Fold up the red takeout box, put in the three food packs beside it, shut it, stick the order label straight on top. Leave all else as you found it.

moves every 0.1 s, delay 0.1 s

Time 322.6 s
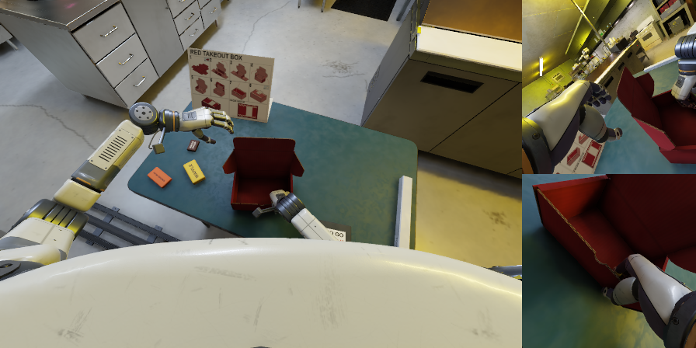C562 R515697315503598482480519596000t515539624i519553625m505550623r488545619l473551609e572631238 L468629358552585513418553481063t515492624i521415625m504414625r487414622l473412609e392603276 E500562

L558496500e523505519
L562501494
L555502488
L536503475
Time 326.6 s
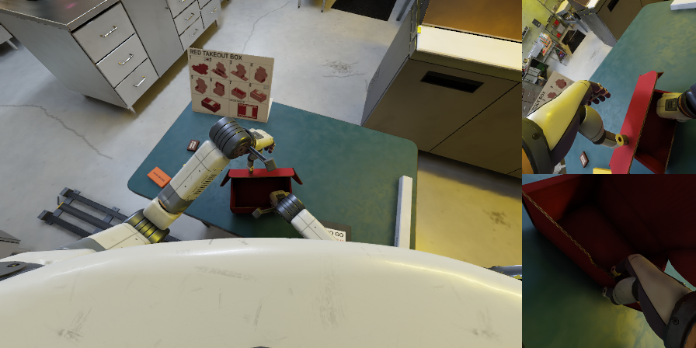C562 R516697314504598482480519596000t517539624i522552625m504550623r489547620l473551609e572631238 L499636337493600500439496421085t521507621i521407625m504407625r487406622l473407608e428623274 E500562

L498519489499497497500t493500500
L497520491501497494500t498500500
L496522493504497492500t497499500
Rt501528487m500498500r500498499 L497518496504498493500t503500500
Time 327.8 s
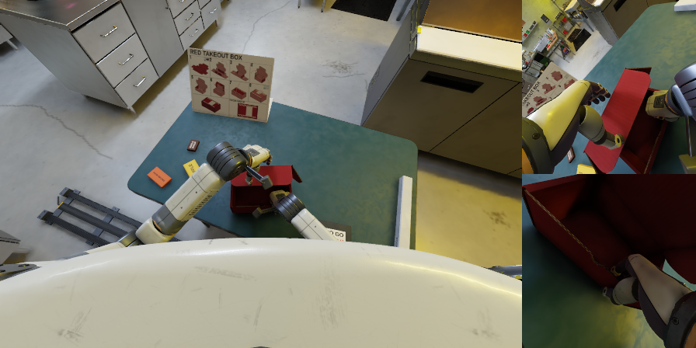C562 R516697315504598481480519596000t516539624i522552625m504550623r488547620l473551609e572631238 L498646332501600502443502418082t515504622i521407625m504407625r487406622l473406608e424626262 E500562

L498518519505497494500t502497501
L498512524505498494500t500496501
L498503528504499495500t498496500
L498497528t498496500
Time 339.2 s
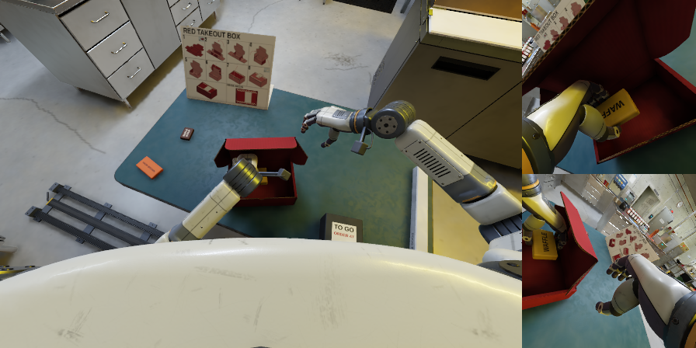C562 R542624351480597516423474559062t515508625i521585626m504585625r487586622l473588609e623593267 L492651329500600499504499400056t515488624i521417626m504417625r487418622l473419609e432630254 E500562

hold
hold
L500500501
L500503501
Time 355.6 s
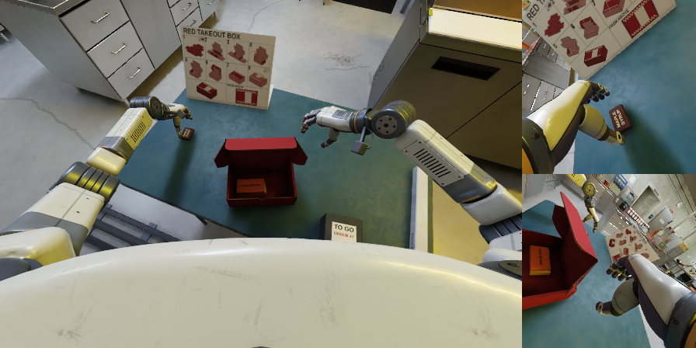C562 R542624351480597516423474559062t515508625i521585626m504585625r487586622l473588609e623593268 L417664397501600500480500402089t515505625i521401625m504401625r488400621l473401605e405599293 E500562

hold
hold
L500515498t500489500i500512500m500512500r500513500l500510504
L500528497
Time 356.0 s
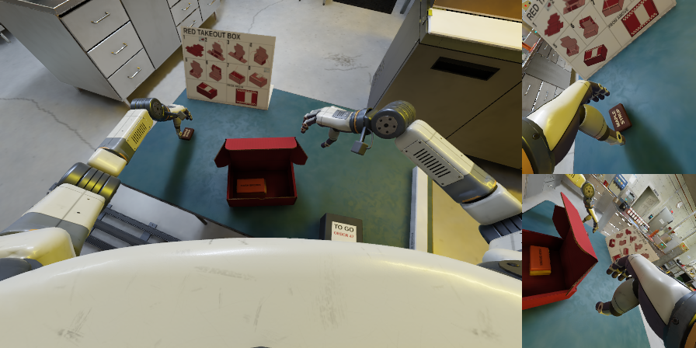C562 R542624351480597516423474559062t515508625i521585626m504585625r487586622l473588609e623593268 L417665397500600500480500402085t515503625i521403626m504403625r488402621l473403606e405599293 E500562

L500534496499499500500t500490499i500511499m500512500r500513500l500511503
L499526499t500491499i500509500m500506500l499504500
L500515500t500496500i500505500m500505500r500505500l499501499
Lt500495500i500505500m500505500r500505500l499498499
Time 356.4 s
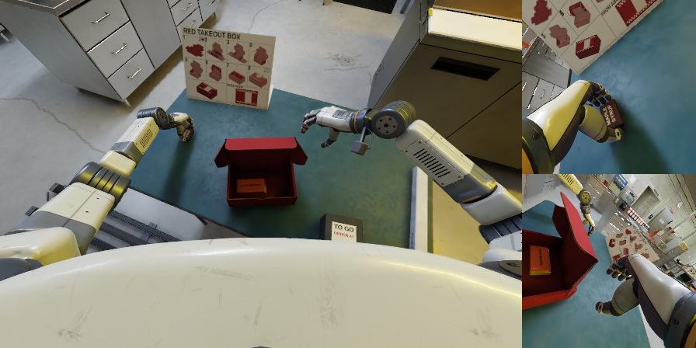C562 R542624351480597516423474559062t515508625i521585626m504585625r487586622l473588609e623593268 L417676396500600499481499402061t515492624i521416625m504415625r488415621l473417611e410601295 E500562

Lt500498500i500501500m501500500r500507500l499503498
Lt500495500i500502500m501500500
Lt500495500i500502500m500501500r500504500l499504498
Li500503500r500503500
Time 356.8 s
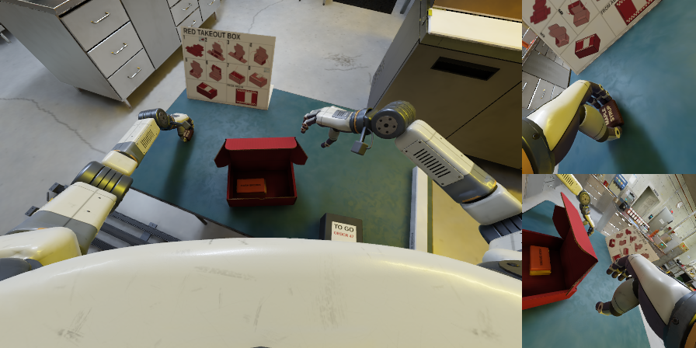C562 R542624351480597516423474559062t515508625i521585626m504585625r487586622l473588609e623593268 L417676396500600500481500402057t515489624i521418625m504417625r488421621l473420609e411601296 E500562

hold
Lt500496500i500503500m500501500r500503500l500501500
Lt500496500i500503500m500501500
L499498499l500501500
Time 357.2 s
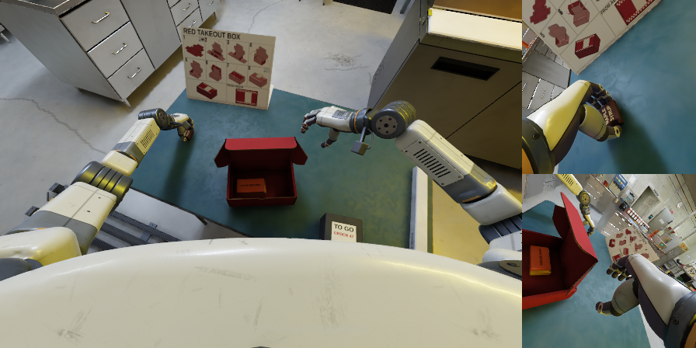C562 R542624351480597516423474559062t515508625i521585626m504585625r487586622l473588609e623593268 L417676396500600500481500402054t515487624i521419625m504418625r488423622l472422609e411601296 E500562

L500479499t500496500i500503500m500502500r500502500
L501457499500500500500t500496500i500503500r500502500l500501500
L503441495r500503500l500502500e467490485
L506442486t499498500m500501500
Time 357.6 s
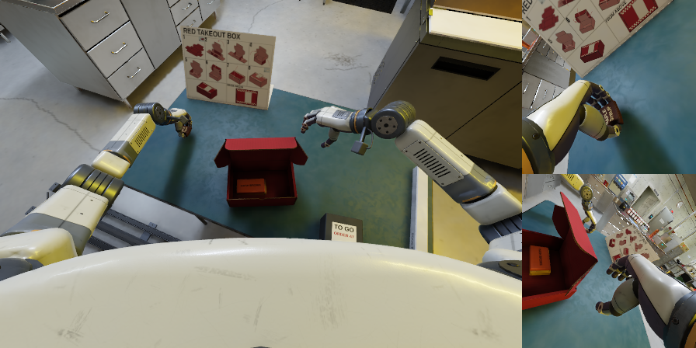C562 R542624351480597516423474559062t515508625i521585626m504585625r487586622l473588609e623593267 L417666395500600500481500402050t516485625i521422625m504420625r488424622l472422609e406601293 E500562

L514456470500499500500m500501500r500503500l500502500
L522475456499498500500
L526489447499497500500m500501500
L527495445500497499500r500502500l500501500
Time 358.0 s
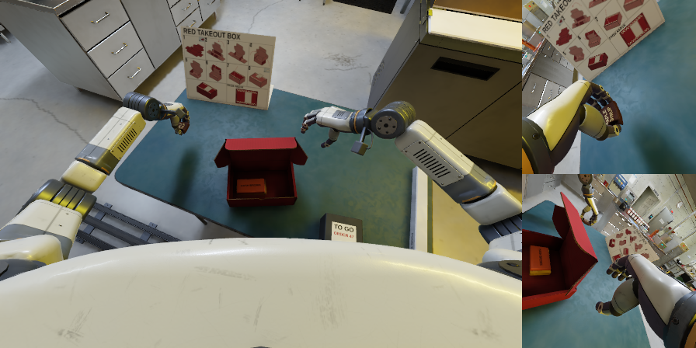C562 R542624351479597516423474559062t515508625i521585626m504585625r487586622l473588609e623593268 L424651381499600500483500401049t515485625i521422625m504421625r487426622l472425609e392600280 E500562

L527498443500497499500i500501500
L527499443500497499500
L528499443499497500500
L528499444499498500500i500501500
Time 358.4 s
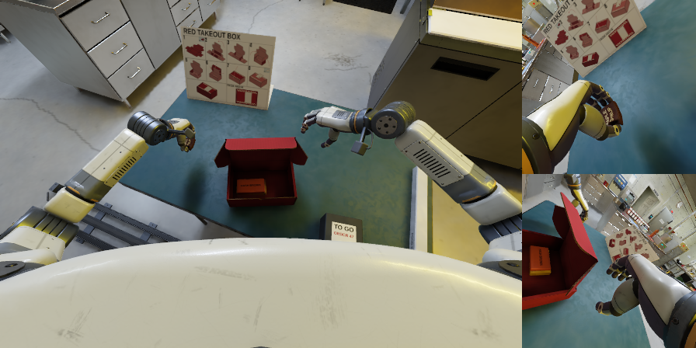C562 R542624351479597516423474559062t515508625i521585626m504585625r487586622l473588609e623593268 L433650362500600501487501401048t515485625i521423625m504421625r487426622l473425609e387603268 E500562

L527499444499498500500
L527499444499498500500
L527499443499497500500m500501500l500501500e497505472
L528499443500497500500e499506473
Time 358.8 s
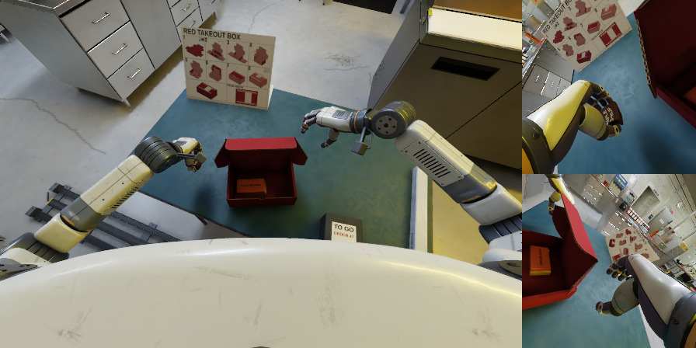C562 R542624351479597516423474559062t515508625i521585626m504585625r487586622l473588609e623593268 L443650341500600500490500400048t515485625i521423625m504421625r487426622l473425609e385605256 E500562

L529499444500497500500
L532499447499497500500r500502500
L540499455499497500500i500501500
L548499466499497500500
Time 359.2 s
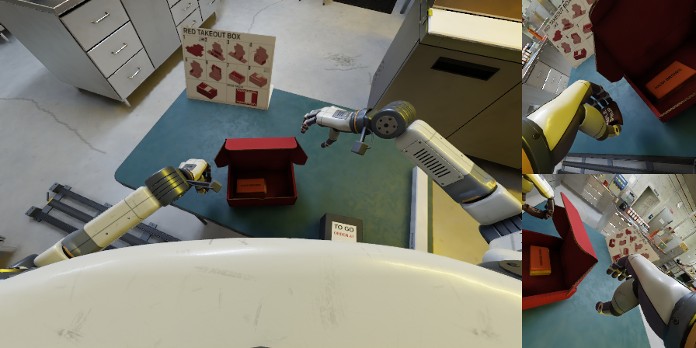C562 R542624351480597516423474559062t515508625i521585626m504585625r487586622l473588609e623593268 L455649321500600500495500400048t515485625i521423625m504422625r487427622l473426609e386609246 E500562

L557499481500497500500
L561499494500497500500
L563500502e563531521
L563500504499498500500e563524523
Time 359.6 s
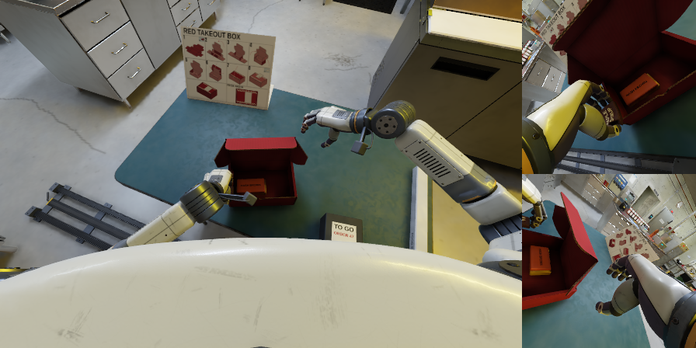C562 R542624351480597516423474559062t515508625i521585626m504585625r487586622l473588609e623593268 L479649314500600500499500400048t515485625i521423625m504422625r487427622l473426609e410624248 E500562

L562499504499498500500e562518521
L562499505500497500500e563512519
L560500511500497500500e559507520
L556502519e555502523
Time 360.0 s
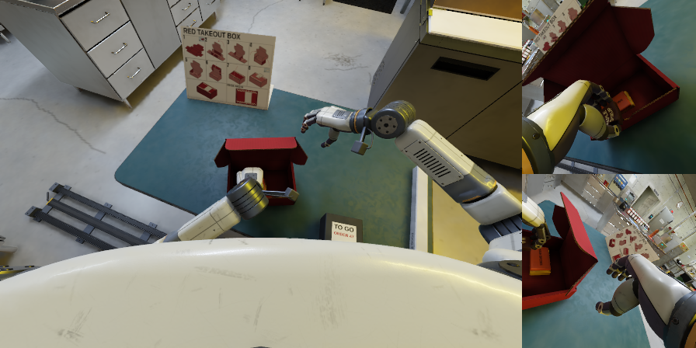C562 R542624351480597516423474559062t515508625i521585626m504585625r487586622l473588609e623593268 L502649317500600500502500400048t515485625i521423625m504422625r487427622l473426609e433630256 E500562

L546504534e546496528
L534506543e535493529
L519504535e521493522
Le508497510
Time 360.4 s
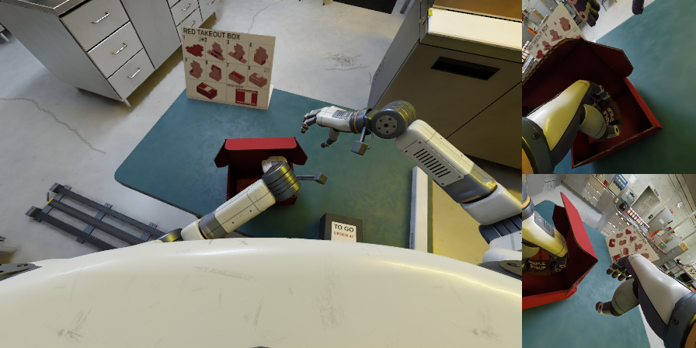C562 R542624351480597516423474559062t515508625i521585626m504585625r487586622l473588609e623593268 L516651330499600499503499400048t515485625i521423625m504422625r487427622l473426609e448627266 E500562

hold
L499500499
hold
hold
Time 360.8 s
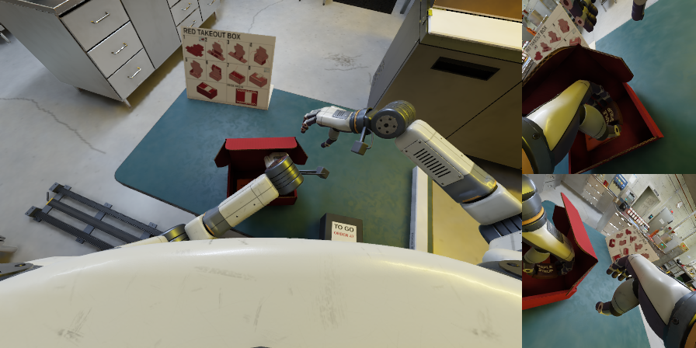C562 R542623351480597516423474559062t515508625i521585626m504585625r487586622l473588609e623593268 L517651331500600499503499400048t515485625i521423625m504422625r487427622l473426609e448627267 E500562

L499520501
L499539501
L499556501
L499556501e494503491
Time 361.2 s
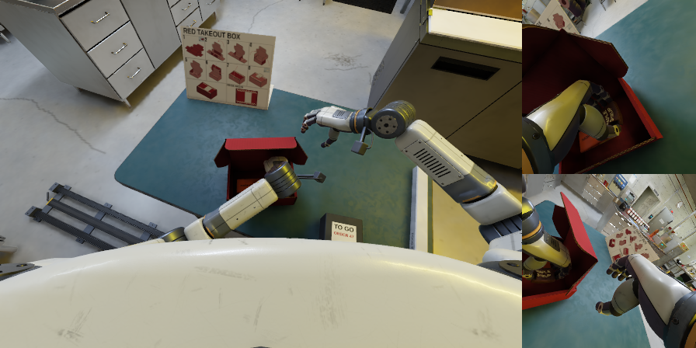C562 R542624351480597516423474559062t515508625i521585626m504585625r487586622l473588609e623593268 L517660331500600499503499400048t515485625i521423625m504422625r487427622l473426609e447628265 E500562

L499545500e495502494
L498529500e497501497
L500512500e499500498
hold
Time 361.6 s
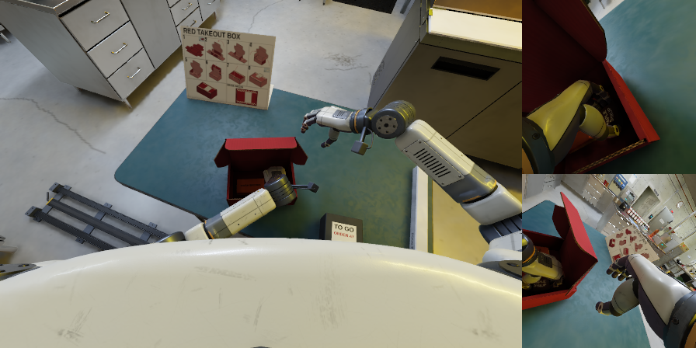C562 R542623351480597516423474559062t515508625i521585626m504585625r487586622l473588609e623593268 L516674332500600500503500400048t515485625i521423625m504422625r487427622l473427609e446629262 E500562

hold
hold
hold
Lt500502500i500497501m500497501r500497500l500495501
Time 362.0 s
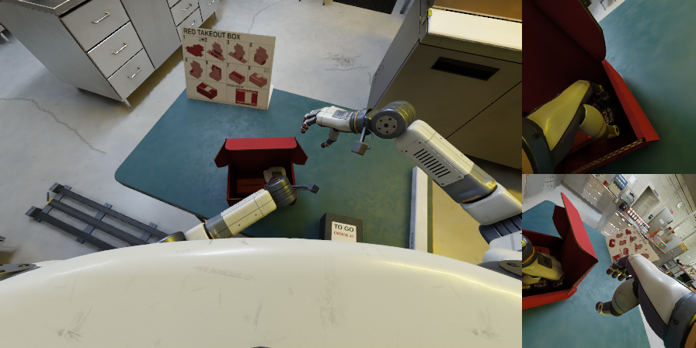C562 R542624351480597516423474559062t515508625i521585626m504585625r487586622l473588609e623593268 L516674332499600501503501400048t515485625i521423625m504422625r487427622l472426609e446629262 E500562

L499504499t500507500i500491501m500491501r500488500l499489501
Lt500511500i500487500m500488500r500486500l498483500
Lt500510499r500485499l499487499
Li500493499m500494500l501493498
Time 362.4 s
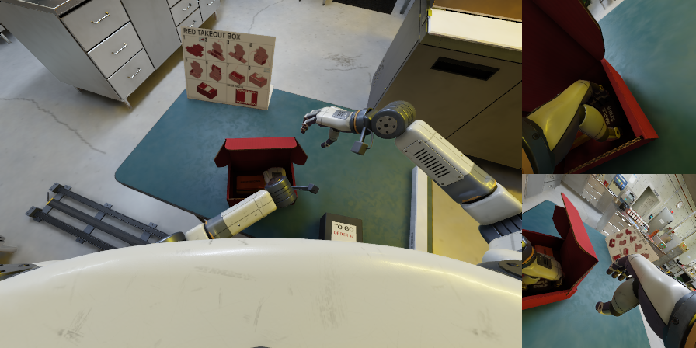C562 R542624351480597516423474559062t515508625i521585626m504585625r487586622l473588609e623593268 L516675331500600500503500400067t515495625i521414626m504412625r487413622l471411609e446629262 E500562

Lt500502500i500494499m500496500r500496499l502496499
Ll501497499
Li500499500m500496500
Li500501500
hold
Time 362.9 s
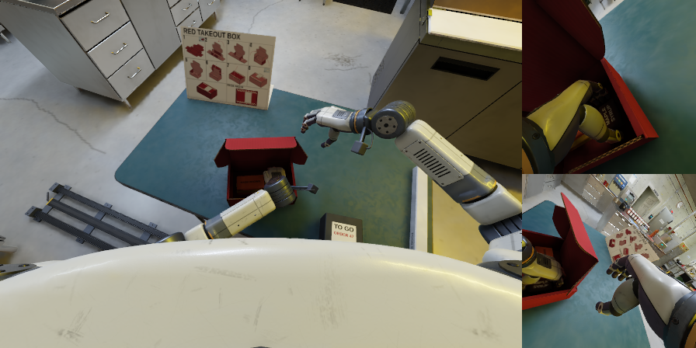C562 R542624351480597516423474559062t515508625i521585626m504585625r487586622l473588609e623593268 L516675331500600500503500400073t515497625i521409625m504410625r487409621l473407608e446629262 E500562

L500500501m500496501
L500495500m500496501
L500477500500502500500m500496501
L500457498501504500500m500499500
L499443496502506500500m500502500e493497509
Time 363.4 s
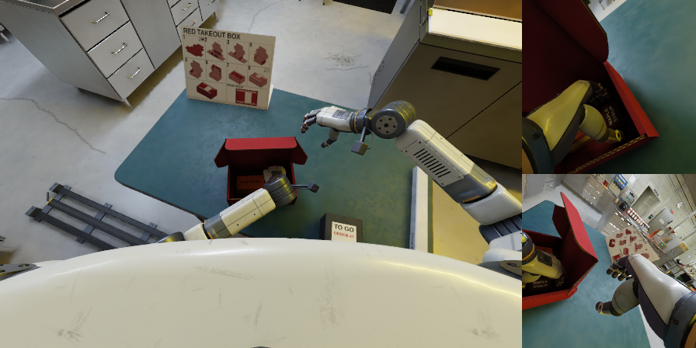C562 R542624351480597516423474559062t515508625i521585626m504585625r487586622l473588609e623593268 L516670331500600500502500400074t515497625i521409625m504407626r487409621l473407608e445629262 E500562

L495443491502507500500e491497509
L483458482501507500500e478500499
L469474472501507500500e464502486
L458487466501507500500e451501476
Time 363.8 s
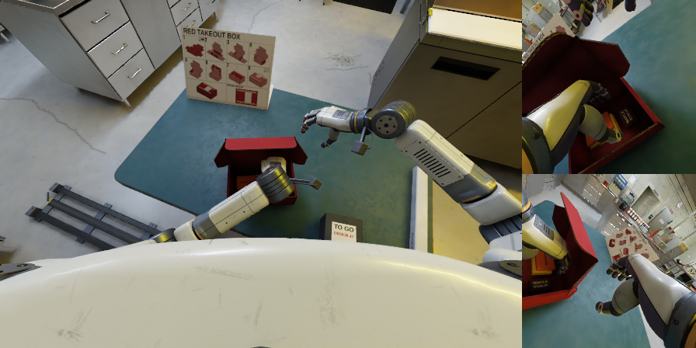C562 R542624351479597516423474559062t515508625i521585626m504585625r487586622l473588609e623593268 L511651325501600503492503400073t515497625i521409625m504409626r487409621l473407608e437628262 E500562

L452492466501507500500e444497473
L449495473501506499500e440491475
L446496482501506500500e436484478
L444496489501506500500e434477481
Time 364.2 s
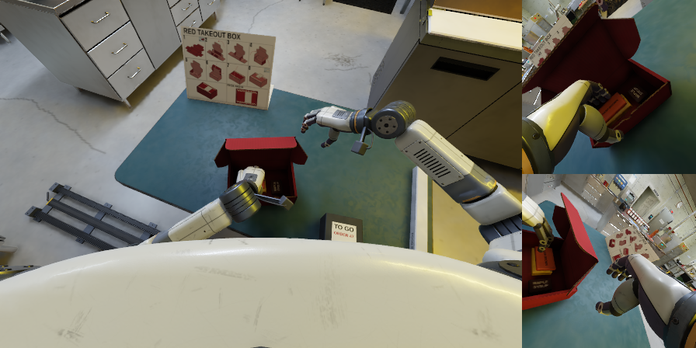C562 R542624351479597516423474559062t515508625i521585626m504585625r487586622l473588609e623593268 L495648315502600505484505401073t515497625i521409625m504409626r487409621l473407608e421627255 E500562

L442496492501506500500e433469481
L442496492501506500500e432461481
L442495493502507500500e433452481
L442493495502508500500e433441483
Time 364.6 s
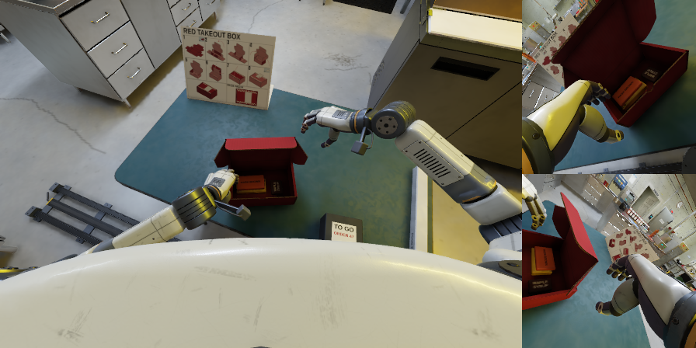C562 R542624351479597516423474559062t515508625i521585626m504585625r487586622l473588609e623593268 L470646311502600507475507403073t515497625i521409625m504409626r487409621l473407608e390612245 E500562

L445491498502510499500
L455486506503513498500
L466481513505517497500
L478476520506519497500
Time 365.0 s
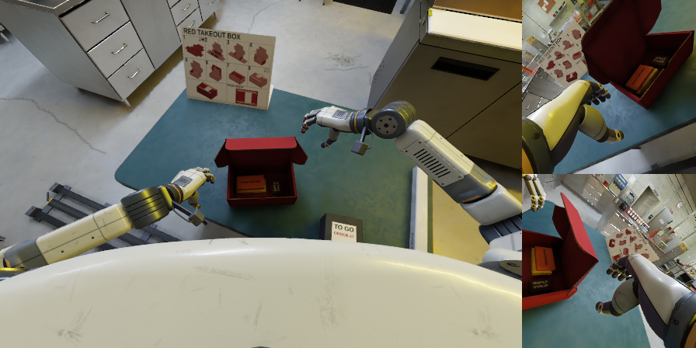C562 R542624351480597516423474559062t515508625i521585626m504585625r487586622l473588609e623593268 L453641312506599510460512409073t515497625i521409625m504409626r487409621l473407608e369586242 E500562

L486475524506520497500
L493476531505520497500
L499478538505518496500
L506480547504515496500
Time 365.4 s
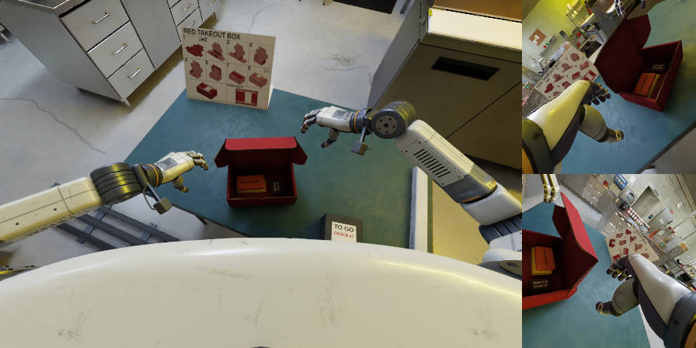C562 R542624351480597516423474559062t515508625i521585626m504585625r487586622l473588609e623593268 L449633321511598515440519422073t515497625i521409625m504409626r487409621l473407608e364574246 E500562

L514485552503512497500
L519488554502510498500
L519490550502508498500
L513493534502505498500
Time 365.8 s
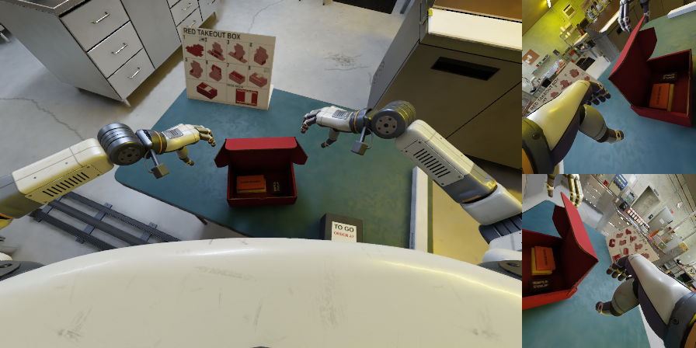C562 R542624351480597516423474559062t515508625i521585626m504585625r487586622l473588609e623593268 L454627341518597516430524433073t515497625i521409625m504409626r487409621l473407608e368578259 E500562

hold
hold
hold
L500500500
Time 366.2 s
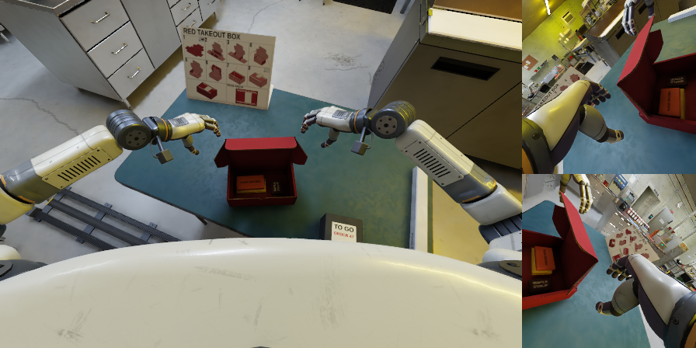C562 R542624351480597516423474559062t515508625i521585626m504585625r487586622l473588609e623593268 L456626347519597517428526435073t515497625i521409625m504409626r487409621l473407608e372582266 E500562

R494503500499501500500t500495500i500505500m500506500r500505500l500504499 L507501501500499500500
R484508498499503500500 L518504500500497500500
R474512496500505500500l500504499 L529506498500495500500
R470514495500505500500 L533507498500494500500
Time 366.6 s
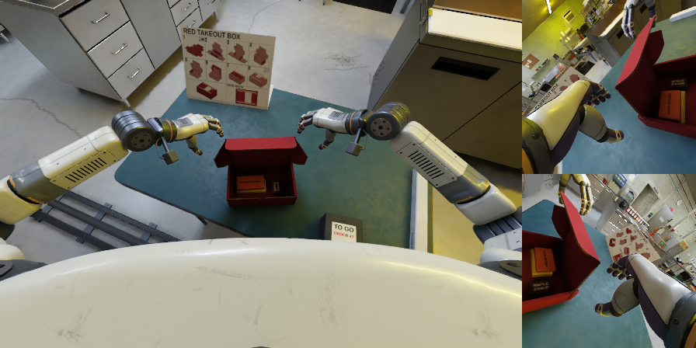C562 R539625351480597515425475561071t515504625i521590626m504590625r487590622l473592608e622594268 L460627347519597517430526434073t515497625i521409625m504409626r487409621l473407608e373584267 E500562

R470511493500504500500i500501500 L533505496500495500500
R472506490 L530503492
R474502489 L527501491500500500500
R477499491501498500500 L524499492500503500500
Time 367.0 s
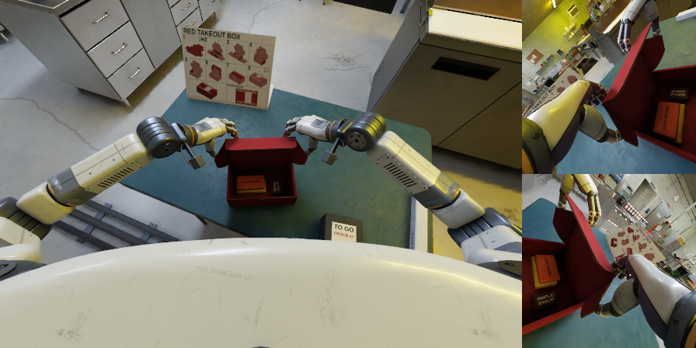C562 R528629347481597516427475564073t514503625i521591626m504591625r487591622l473592608e615602269 L472629345518597518433526430074t515497625i521409625m504409626r487409621l473407608e380593270 E500562

R479499494501494500500t501500500 L521499496500506500500
R481498497500491500500t501501500 L519499498500508500500
R485499498500492501500 L514499499500508500500t501499500i500502500r500503500l500503501
Rt501503500 L509499499t501495500i500503500m500501499r500506500l500506501
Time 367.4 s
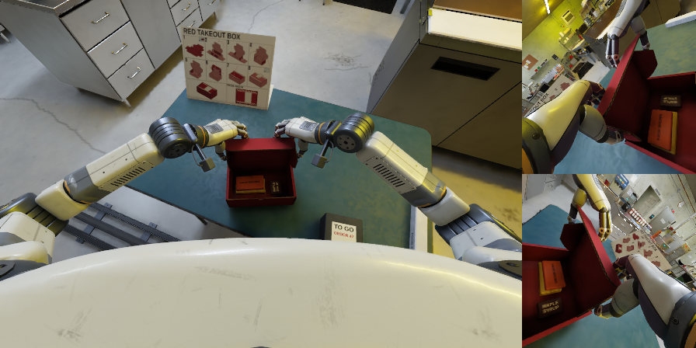C562 R520629345480597515423475558075t515500624i521591626m504591625r487591622l473592608e611604272 L480629344519597517428525435076t514499624i521409625m504409626r487409621l473407608e384596274 E500562

R497500499500498500500r500497500l500498501
Rt500508501i500498500m500498500r500495500l500496501 L502499499t500494501m500501500
Rt500513501i500495500m500497500 Li501500500
Lt499497500
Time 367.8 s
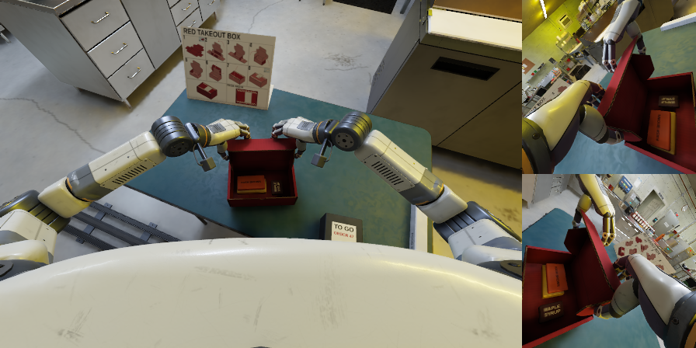C562 R519629345479597514421474556074t515501624i520590625m504590625r487587622l473589609e611604274 L481629344520597517427526437074t515499624i520412625m504410625r487415621l473413609e385596275 E500562

Rt500510500i501496500r500498500l499498500 Li502499500m500499500
R499500500t499505500m500498500r500498500 Lt499497500
Rt499502500i501498500m500499500l500498500
R500500499500501500500t499503500i501496500 L501500499t500496501
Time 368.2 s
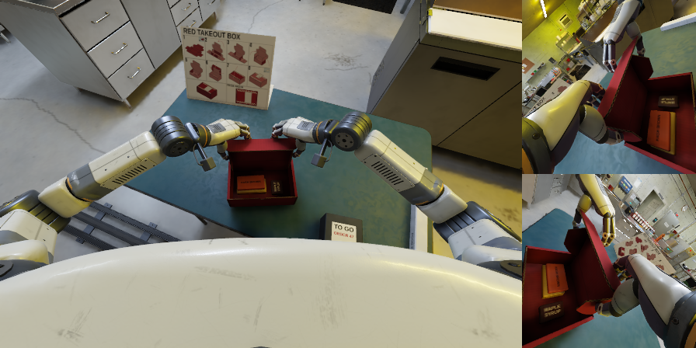C562 R519629345479597514421474556067t515506624i520588625m504587625r487585622l472586609e610604274 L481628343520597516427526437074t514499624i520411625m504409625r487415621l473413609e385596275 E500562

R501504494500503500500t500513500i501492500m500497499 L501504494500499500500t500495501i501500501m500501500
R503509488500504500500t501524498i500487500m500495499 L501509489500497500500t500494501i501502501m500502500r500501500l500501500
R504515482500504499500t502527498i500485500m500494499 L500515483
R505521479t501518498m500494500r500498500l500499500 L499521480
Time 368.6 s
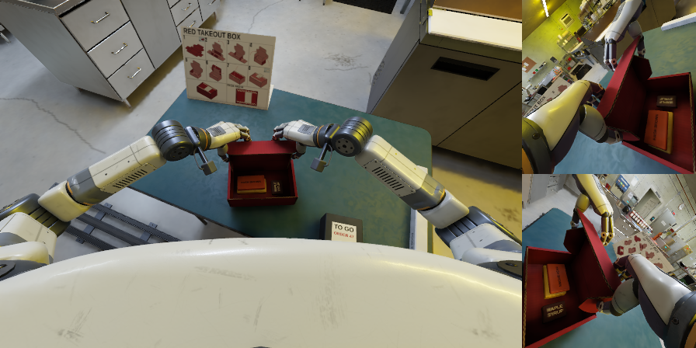C562 R520630342478596516424473559053t515517624i520588625m504583624r487584622l473585609e612605270 L481630341520596517428527435072t512497625i521410626m504410625r487415621l473414609e385598273 E500562

R505528480t500508499m500494500r500492500l500492500 L498528480t503496500i500504500
R505530483t498500499m500495500r500490500l500491500 L497529483
R505532485t497496500i501493499m500498500 L497528485
R505532487t497496501i501496500 L498528487t501496500i500502500m500501500r500502500l500501500
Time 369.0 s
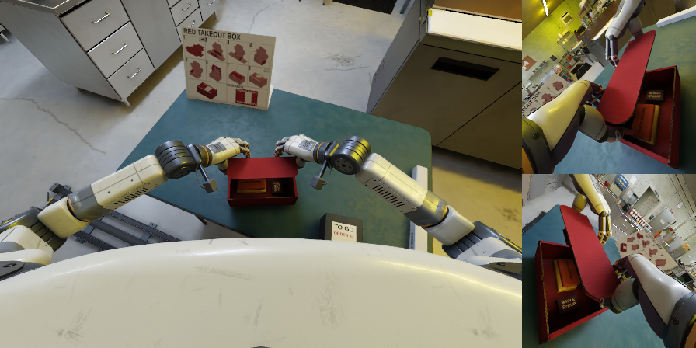C562 R521639335479596516424473560043t516520623i520579625m504577625r487575622l473577609e614607262 L480640333519597517428526435069t515496624i521414626m504411625r487416621l473414609e384601265 E500562

R505532490t498497501i501498500m500501501 L498527491m500502500
R504529493t499498500i500499500 L499525494
R503521496m500501500 L499517498t500495500i500502500l500501500
R502512499t501501500i500498500m500501500 L500508499i500502500m500501500r500501500
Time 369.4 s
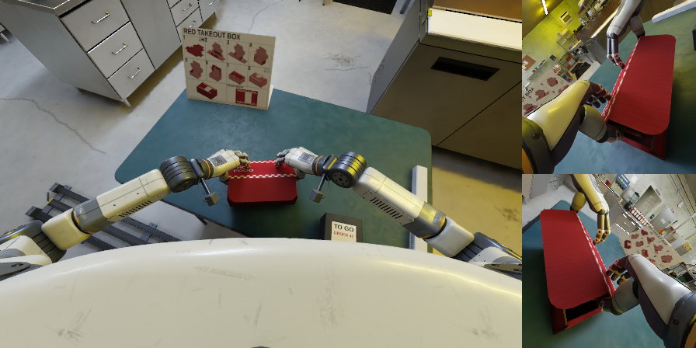C562 R522648332479596516424473560051t514513624i521581625m504578625r487574622l473576609e614608258 L480649330520597517428526435067t515495624i521414626m504412625r487417621l473415609e384603262 E500562

hold
L500501501
Rt501503500
R505493501499501499500t501502500i500498500m500501500r500501500l499501500
R513475502499504499500t500499500i500501500m500504500r500506500l499505501
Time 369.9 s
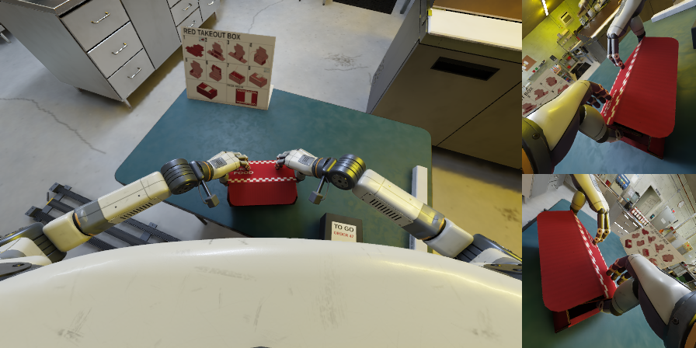C562 R522649332479596516424473560053t515512624i521582625m504579625r487574622l473576609e614608258 L480650330520597517428526435066t515495624i521414626m504413625r487418621l473416609e384603261 E500562

R514462495499507499500t500497500i500503500m500506500r500511500l500508500
R506464479499508499500t500496500i500505500m500506500r500511500l501508500
R492475463499508499500m500504500
R480484455500508499500l500503500
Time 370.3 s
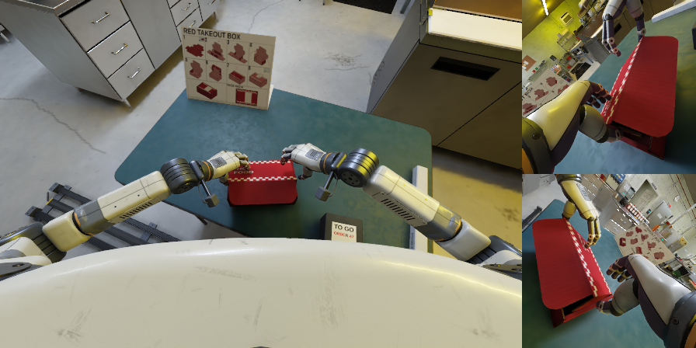C562 R526637327481597516429475566060t514509625i521585625m504585625r487585622l473585610e617606253 L480649330520597517428526435066t515494624i521414625m504413625r487418621l473416609e384603261 E500562

R467491460500507499500l499503500
R455499473500507499500
R447506486499507500500
R444510493499507500500
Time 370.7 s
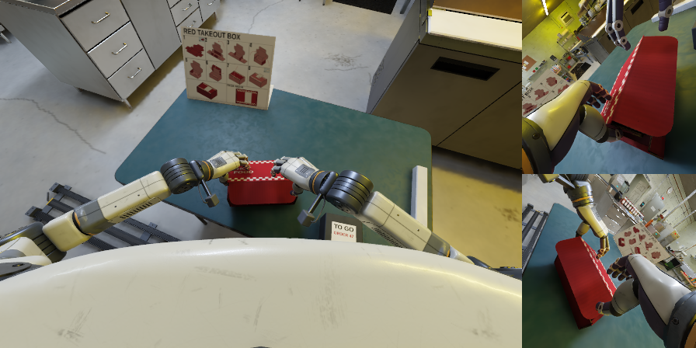C562 R515634315484597518435475572063t515508625i521586625m504586625r487586622l472589609e607615247 L480649330520597517428526435066t515494624i521414625m504413625r487418621l473416609e384603261 E500562

R454512497499506500500l500501500 L496496505499504500500
R472513502500503499500 L490486514496510499500
R490512505501501500500l501500500 L487484529495515499500t500496500i500504500m500502500r500501500l500502500
R499509504 L491492542494517498500t500499500i500499500r500496500l500496500
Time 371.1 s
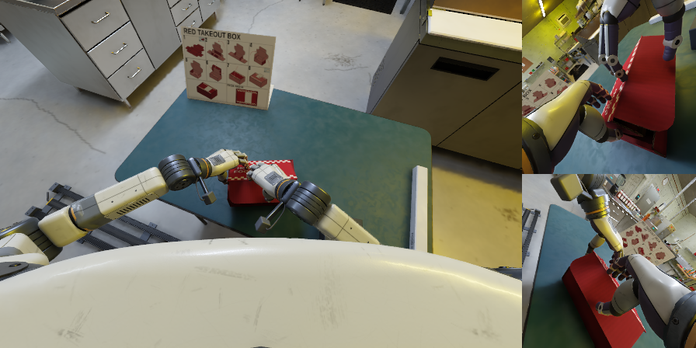C562 R498638313485597519441476577063t515508624i521586625m504586625r487586622l472589609e587626246 L479648332521597515425525439064t515493624i521415626m504413625r487418621l473416609e382599265 E500562

R501506502501500501500 L498506549494517498500m500501500
R501504501502500501500 L503514552494517497500
R501503501502500502500l499500500 L511518544494516497500l500500501
Ri500501501 L510513526496511498500l500500501
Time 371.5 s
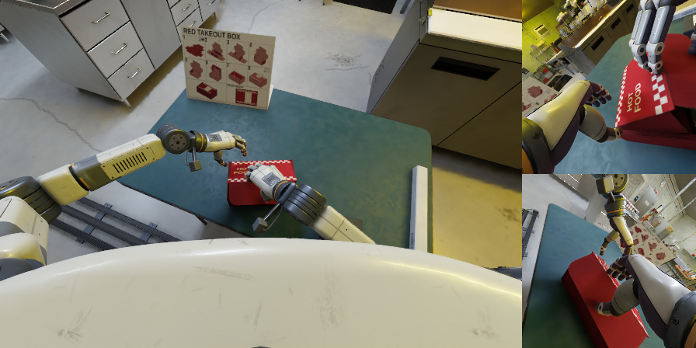C562 R498640314484596521441473576063t515507624i521586625m504586625r487586622l473589609e587626244 L477649350525597500413523457062t515492624i521414626m504414625r487414621l473412609e389592286 E500562

Rt501500500 L507507510
hold
Ll499498499
Rt500503500i500501500m500499500r500496500l500497499 L500500500500500500500
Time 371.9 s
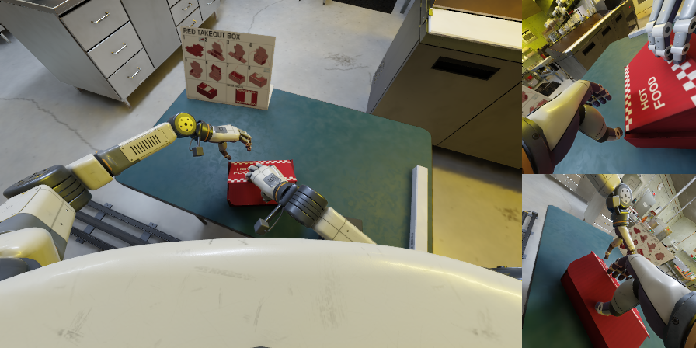C562 R498641314483596521441472576064t515507625i521587626m504586625r487586622l473587610e587626243 L479651354526596496410523462063t515492624i521414626m504414625r487414621l473412610e393594288 E500562

Rt500508500i500498500m500498500
R500500500 L501501501l500499500
R500501500501500501500t500507500i500497500m500498500r500498500l500499500 L509508505499504499500l500498499
R500502500503500501500t500505500i500496500m500497500r500497500l500498500 L520519510497509499500
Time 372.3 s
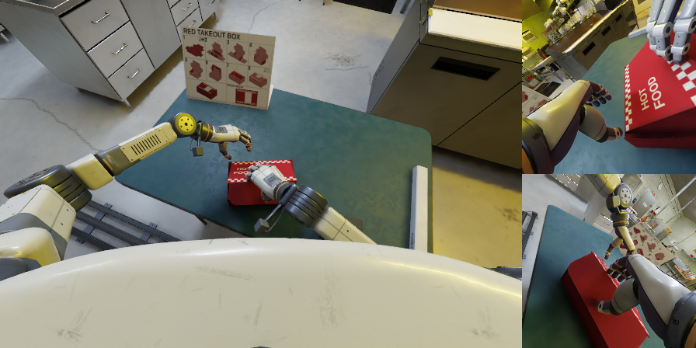C562 R498640314483596521441472576058t516512625i521587626m504584625r487583622l473584609e588626243 L479651355526596496410523462063t515492624i521414626m504414625r487414621l473413610e393594289 E500562

R500503500503500501500m500497500r500497500l500497500 L530526515495513498500l499498499
R501502500r500497500l500497500 L534528516495514499500l499500500
R501502500501500501500t500501500m500498500r500497500l499497500 L535526503496513500500l500501500
R501502501502500502500 L535522486498511502500
